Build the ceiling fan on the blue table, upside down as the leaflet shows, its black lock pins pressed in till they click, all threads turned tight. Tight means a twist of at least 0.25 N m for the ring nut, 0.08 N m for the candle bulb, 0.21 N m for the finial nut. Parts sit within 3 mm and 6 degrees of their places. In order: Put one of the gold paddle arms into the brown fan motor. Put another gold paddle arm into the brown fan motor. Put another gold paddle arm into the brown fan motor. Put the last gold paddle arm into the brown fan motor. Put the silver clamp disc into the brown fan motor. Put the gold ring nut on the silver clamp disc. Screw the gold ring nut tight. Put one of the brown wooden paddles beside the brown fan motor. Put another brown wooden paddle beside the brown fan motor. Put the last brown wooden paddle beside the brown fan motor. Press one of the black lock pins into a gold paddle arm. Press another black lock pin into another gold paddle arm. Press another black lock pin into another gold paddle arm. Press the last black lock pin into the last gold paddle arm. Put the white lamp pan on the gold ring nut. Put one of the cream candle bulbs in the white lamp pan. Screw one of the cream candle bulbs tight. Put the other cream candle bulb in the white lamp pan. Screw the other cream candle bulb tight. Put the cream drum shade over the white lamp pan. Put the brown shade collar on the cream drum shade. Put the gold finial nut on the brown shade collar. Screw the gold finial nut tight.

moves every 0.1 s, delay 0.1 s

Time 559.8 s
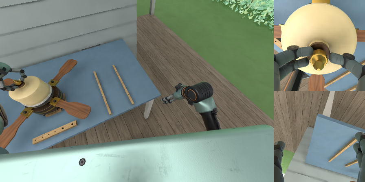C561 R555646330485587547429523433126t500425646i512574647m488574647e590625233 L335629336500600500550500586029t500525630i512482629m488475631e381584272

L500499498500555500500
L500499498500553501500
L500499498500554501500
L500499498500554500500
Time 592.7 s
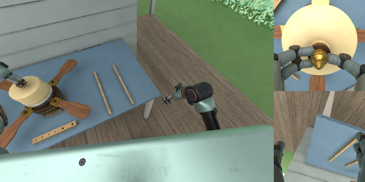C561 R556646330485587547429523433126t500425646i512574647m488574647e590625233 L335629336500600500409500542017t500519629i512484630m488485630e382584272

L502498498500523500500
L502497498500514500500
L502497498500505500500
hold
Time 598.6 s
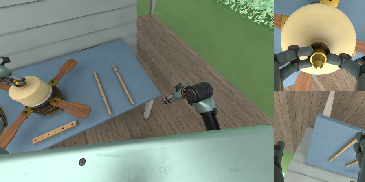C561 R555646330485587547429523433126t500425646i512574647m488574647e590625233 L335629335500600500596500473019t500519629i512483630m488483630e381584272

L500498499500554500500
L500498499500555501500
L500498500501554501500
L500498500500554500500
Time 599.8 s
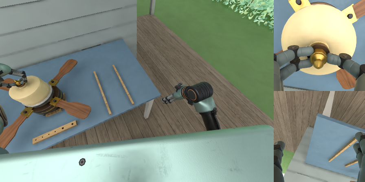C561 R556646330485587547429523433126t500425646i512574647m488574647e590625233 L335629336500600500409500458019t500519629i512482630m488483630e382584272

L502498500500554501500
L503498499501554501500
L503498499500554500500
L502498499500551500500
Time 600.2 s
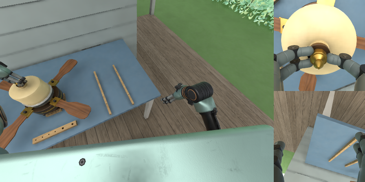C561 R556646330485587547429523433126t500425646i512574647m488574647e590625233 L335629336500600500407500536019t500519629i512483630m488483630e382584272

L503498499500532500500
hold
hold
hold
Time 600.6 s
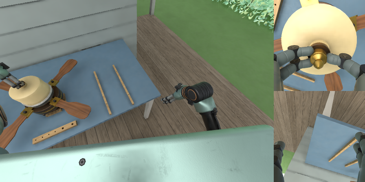C561 R556646330485587547429523433126t500425646i512574647m488574647e590625233 L335629336500600500421500561020t500519629i512483630m488483630e382584272

Lt500497499i500503499m500502499
L502498498500499500500t500499500i500501500m500501500
L502498498500498500500t500501500i500498500m500498500
L502498499500494500500t500502500i500497500m500497500
L502498499500476500500t500504500i500496500m500496500
L503498498500456500500
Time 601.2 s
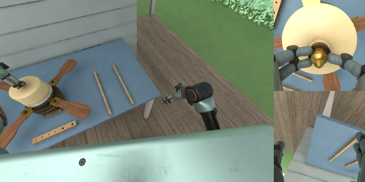C561 R555646330485587547429523433126t500425646i512574647m488574647e590625233 L335629336500600500412500547025t500522629i512480630m488480630e382584272

L502498498500448500500t500502499
L501498498500447500500i500499500
L501498499500447500500m500499500
L501499499500446500500i500499500m500499500
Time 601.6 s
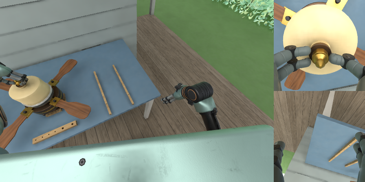C561 R555646330485587547429523433126t500425646i512574647m488574647e590625233 L335629335500600500405500470029t500524628i512478630m488478630e381584272

L501499499500447500500t500500501
L501499499500446500500m500499500
L501498499500446500500
L501498499500445500500
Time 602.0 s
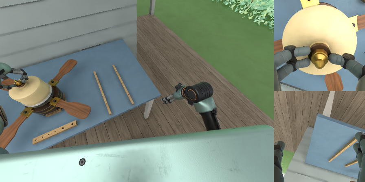C561 R555646330485587547429523433126t500425646i512574647m488574647e590625233 L335629336500600500456500410030t500524629i512477631m488477631e382584272

L501498499500446500500
L502499499500446500500
L502499498500446500500
L501499498500447500500
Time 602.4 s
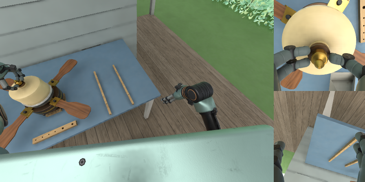C561 R555646330485587547429523433126t500425646i512574647m488574647e590625233 L335629336500600500535500406030t500524629i512477631m488477631e382584272

L500498499500447501500
L501498499500447501500
L502499499501445500500
L501499499501447500500
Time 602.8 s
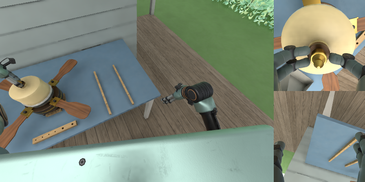C561 R555646330485587547429523433126t500425646i512574647m488574647e590625233 L335629336500600500592500461030t500524629i512477631m488477631e382584272

L501498499500447500500
L501498499500446500500
L501499499500446500500
L501499498500447500500
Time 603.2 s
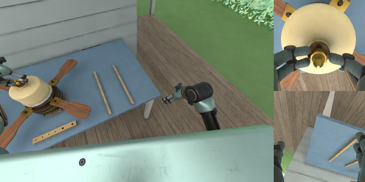C561 R555646330485587547429523433126t500425646i512574647m488574647e590625233 L335629336500600500592500540030t500524629i512477631m488477631e382584272

L501498499500447500500
L501498499500447501500
L501499499500446501500
L502499498500447500500
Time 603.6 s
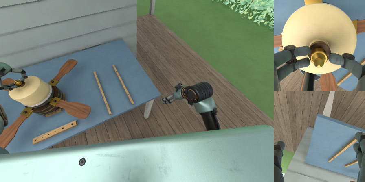C561 R555646330485587547429523433126t500425646i512574647m488574647e590625233 L335629336500600500535500593030t500524629i512477631m488477631e382584272

L501498499501446500500
L501498499500451500500
L501499499500468500500
hold
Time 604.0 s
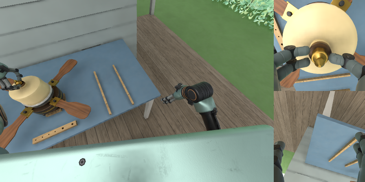C561 R555646330485587547429523433126t500425646i512574647m488574647e590625233 L335629336500600500469500595030t500524629i512477631m488477631e382584272

hold
hold
Lt500495500i500505500m500505500
L500499498
L500499498500501500500i500505500m500505500
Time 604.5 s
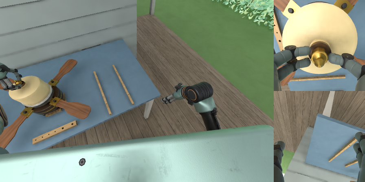C561 R555646330485587547429523433126t500425646i512574647m488574647e590625233 L335629336500600500468500595024t500521630i512480631m488480631e382584272

L501498498500502500500t500502500i500505500m500505500
Li500501500m500505500
L501499498500505500500m500505500
L501499499500522500500t500495498i500503498m500502499
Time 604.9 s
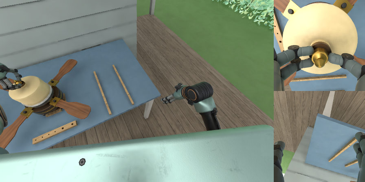C561 R555646330485587547429523433126t500425646i512574647m488574647e590625233 L335629335500600500473500596023t500523630i512482631m488485631e381584272

L501499500500541500500t500487494i500509496m500507496
L500499500500550500500t500482491i500514493m500512493
L500499499501553500500t500484491m500513492
L500499499501553500500t500483489i500517491m500514491
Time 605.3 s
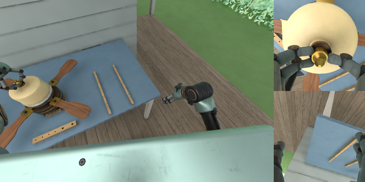C561 R555646330485587547429523433126t500425646i512574647m488574647e590625233 L335629335500600500541500591020t500520629i512483631m488485631e381584272

L500499500500552500500t500482489m500515491
L500499500500552500500
L501499500501552500500
L501499500501553500500
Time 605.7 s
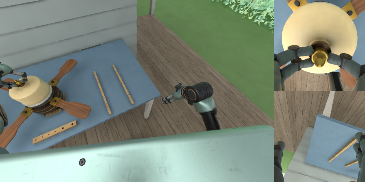C560 R555646330485587547429523433126t500425646i512574647m488574647e590625233 L335629335500600500593501536020t500520629i512482631m488485631e381584272

L501499500500553500500
L501498500500552500500
L502498500500553500500
L502498500500552500500
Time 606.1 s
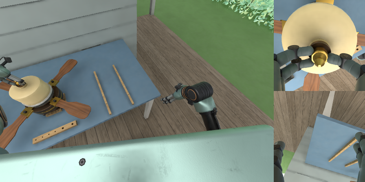C561 R555646330485587547429523433126t500425646i512574647m488574647e590625233 L335629335499600500591501459020t500520629i512482631m488485631e381584272

L502498500500553500500
L503498500499552500500
L503498500499552500500
L503498499500552499500
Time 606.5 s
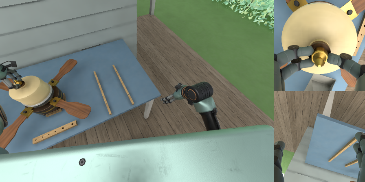C561 R556646330485587547429523433126t500425646i512574647m488574647e590625233 L335629336499600500535500406020t500520629i512482631m488485631e382584272

L503498499500553499500
L503498499499552500500
L503498498499552501500
L503498498500552500500
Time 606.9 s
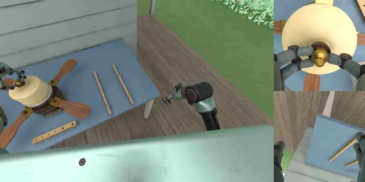C561 R556646330485587547429523433126t500425646i512574647m488574647e590625233 L335629336500600500458500409020t500520629i512482631m488485631e382584272

L503498498500552500500
L503498498500553500500m500516490
L503498497499552500500
L502498497499553501500
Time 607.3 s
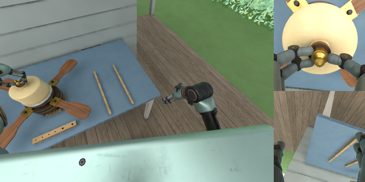C561 R556646330485587547429523433126t500425646i512574647m488574647e590625233 L335629336500600500406500467020t500520629i512483631m488485631e382583272

L502498497500549501500
L502498497500540500500
L501498497500529500500
L501498497500525500500
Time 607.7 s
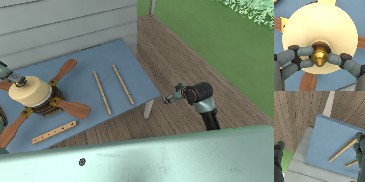C561 R556646330485587547429523433126t500425646i512574647m488574647e590625233 L335629336500600500403500526020t500520629i512483631m488485631e382584272

L501498497500524501500
L501498497500523501500
L500498497500521500500
L500498497500513500500
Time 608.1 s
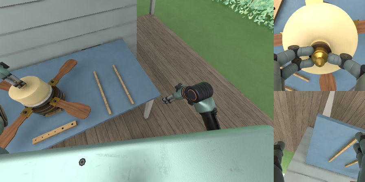C561 R555646330485587547429523433126t500425646i512574647m488574647e590625233 L335629336500600500418500558020t500520629i512483631m488485631e382584272

hold
hold
Lt500486492i500514493m500512492
L500498498500498501500t500495498i500505498m500504498
Lt500501500i500499500m500499500
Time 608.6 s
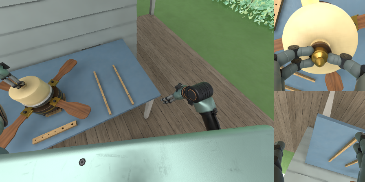C561 R555646330485587547429523433126t500425646i512574647m488574647e590625233 L335629336500600500421500561020t500520629i512483631m488485631e382584272

L500498497500494500500t500502500i500498500m500498500
L500498497500476500500t500503500i500496500m500496500
L501498498500458500500t500504500i500495500m500495500
L501499499501450500500t500504500m500493500
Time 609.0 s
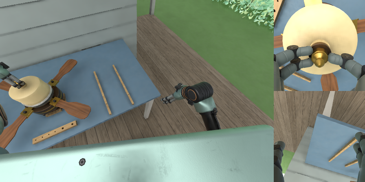C561 R555646330485587547429523433126t500425646i512574647m488574647e590625233 L335629335500600499408500540025t500523630i512480631m488482631e382584272

L501499499501448500500t500501500m500495500
L501499499500447500500
L502498499500448500500
L502498499500449500500m500500499
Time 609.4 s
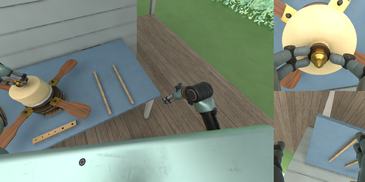C561 R555646330485587547429523433126t500425646i512574647m488574647e590625233 L335629336500600500407500463032t500525630i512477631m488476631e382584272

L501499499500449500500
L501499499500448500500
L501499499500447500500
L501498499500448500500
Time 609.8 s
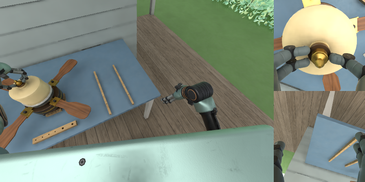C561 R555646330485587547429523433126t500425646i512574647m488574647e590625233 L335629336500600500460500409031t500525630i512477631m488477630e382584272

L501498499500449500500
L501499499500448500500
L501499499500452501500
L501498499501470501500
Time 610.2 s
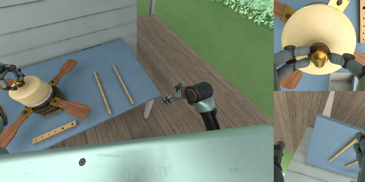C561 R555646330485587547429523433126t500425646i512574647m488574647e590625233 L335629336500600500534499406031t500525630i512477631m488476630e382583273

L501498498501489500500
L501499498
hold
Lt500496500i500504500m500504500
